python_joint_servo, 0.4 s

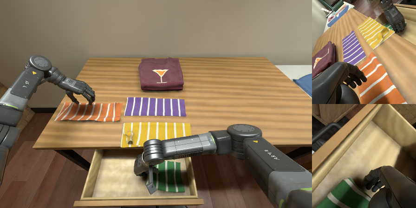R joints 57 16 -99 108 49 -71 8, 258 31 715, 0 -39 -92, 0 92 -39, 53, tips 15 12 125, 21 80 126, 4 81 126, -12 81 122, -27 83 110. L joints 63 44 -40 54 -86 98 93, 540 368 892, -1 0 -100, 0 100 0, 53, tips 15 -13 125, 21 -81 125, 4 -81 125, -12 -81 122, -28 -83 109. Torso joints 285. Base. Head 0 46. Camera 111 4 1376, 65 0 -76, 0 -100 0
right.servo_j([0.996, 0.272, -1.725, 1.888, 0.852, -1.234, 0.132])
right.gripper.move(0.053)
right.move_thumb(0.015, 0.012, 0.125)
right.move_index(0.021, 0.080, 0.126)
right.move_middle(0.004, 0.081, 0.126)
right.move_ring(-0.012, 0.081, 0.122)
right.move_little(-0.027, 0.083, 0.110)
left.servo_j([1.103, 0.773, -0.705, 0.944, -1.504, 1.706, 1.630])
left.gripper.move(0.053)
left.move_thumb(0.015, -0.013, 0.125)
left.move_index(0.021, -0.081, 0.125)
left.move_middle(0.004, -0.081, 0.125)
left.move_ring(-0.012, -0.081, 0.122)
left.move_little(-0.028, -0.083, 0.109)
torso.move(0.285)
base.move(0.000, 0.000, 0.000)
head.move(0.000, 0.799)

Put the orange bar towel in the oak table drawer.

right.servo_j([1.011, 0.244, -1.709, 1.890, 0.870, -1.262, 0.146])
right.gripper.move(0.054)
right.move_index(0.021, 0.081, 0.126)
right.move_ring(-0.012, 0.081, 0.121)
left.servo_j([1.087, 0.766, -0.708, 0.932, -1.508, 1.684, 1.608])
left.move_thumb(0.015, -0.012, 0.125)
left.move_index(0.021, -0.080, 0.125)
